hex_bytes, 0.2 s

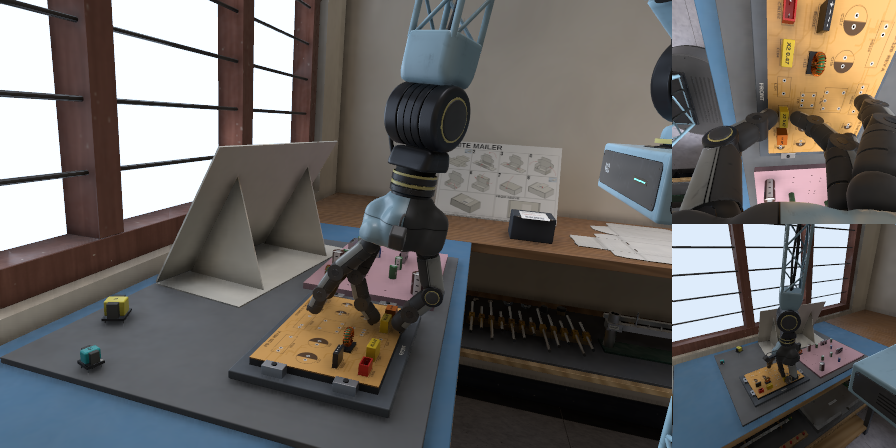R 89 268 595, -10 99 3, -95 -10 30, 16, tips 0 -20 176, 30 99 174, 0 19 178, -30 100 174. Base. Camera 330, 1 23 97, 100 -6 0

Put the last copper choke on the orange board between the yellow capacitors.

800800800800800800DBE8008008008008757AF80080080080088B7A3800800800
